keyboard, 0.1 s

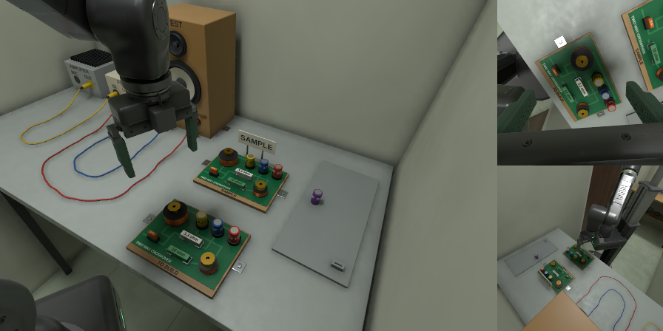R -138 317 378, 0 100 0, 77 0 64, 110. Base. Camera 1310, 3 66 75, 100 -5 0

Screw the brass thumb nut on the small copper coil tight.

esc
